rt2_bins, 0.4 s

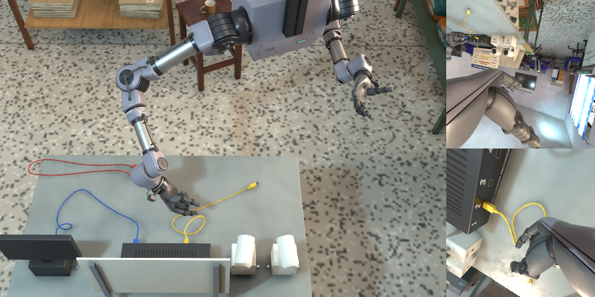R 380 -447 92, 50 85 -16, 0 -18 -98, 15, tips 15 25 124, 22 68 126, 5 43 74, -11 40 66, -27 37 60. L 336 251 335, 86 10 50, -36 82 45, 96, tips 15 12 123, 26 -105 124, 5 -106 125, -16 -106 122, -40 -102 103. Base. Camera 1196 -655 1605, -55 21 -81, 35 94 1

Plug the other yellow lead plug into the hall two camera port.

0 120 181 121 69 82 209 214 128 128 128 128 128 128 128 128 128 128 128 128 128 128 128 128 128 128 128 128 128 0 128 128 128 128 128 128 128 128 128 128 128 128 128 128 128 128 128 128
